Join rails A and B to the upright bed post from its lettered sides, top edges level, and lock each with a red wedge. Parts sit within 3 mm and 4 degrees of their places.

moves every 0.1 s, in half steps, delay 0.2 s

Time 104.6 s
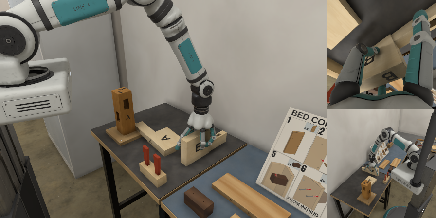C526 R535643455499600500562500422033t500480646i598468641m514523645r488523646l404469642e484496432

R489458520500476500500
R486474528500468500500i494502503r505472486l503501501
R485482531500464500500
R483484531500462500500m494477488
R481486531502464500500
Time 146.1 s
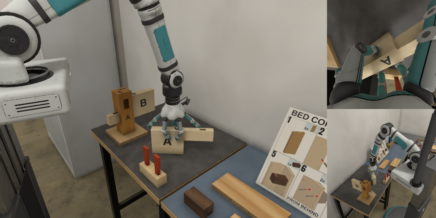C526 R507637463500600500489501401038t500476647i613464629m517523647r484523647l387464629e473481440

R498470498500498500500i494502505m486478486r514477485l506502505
R497456497500494500500i494502505m489479487r512478486l506502505
R493450496500488500500i494502504m492479488r510478487l506502505
R491462496500478500500i494502504r509477487l506502504
R489478495500468500500i493502504m492478488l506502504
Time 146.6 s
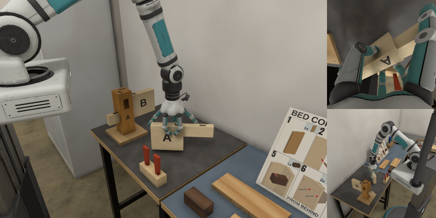C526 R507631463500600500492500400031t500477646i604466636m511521645r488521645l395466636e471477439

R488488497500464500500i493502504m493478488r508477487l505502503
R488488497500464500500i493502504l507502504
R485490495500464500500i494502503r507476487
R485488495500464500500i495502503m494477488l505501503
R487488495500466500500i496501502r506476487l504501502
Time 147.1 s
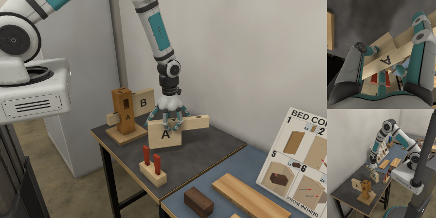C526 R504627463500600500523500403031t500477646i594469642m511521645r488521645l404469642e468472438

R487488495500466500500
R487490495500464500500
R486490497500464500500m495477488r505475487l502501501
R487488495500464500500
R487488495500464500500m496477488
